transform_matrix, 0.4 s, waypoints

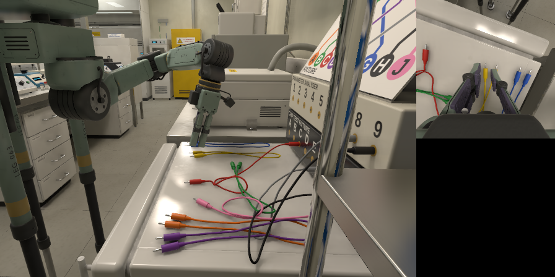R 517 81 60, -22 -10 -97, -40 92 0, 21. Base. Camera 638 -609 309, -12 94 -33, 99 13 0
matrix: -0.890 -0.397 -0.223 0.517 -0.385 0.918 -0.098 0.081 0.244 -0.001 -0.970 0.060; gripper: 0.021
base: 0.000 0.000 0.000

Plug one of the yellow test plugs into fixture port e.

matrix: -0.905 -0.388 -0.175 0.508 -0.381 0.921 -0.076 0.077 0.191 -0.003 -0.982 0.052; gripper: 0.016
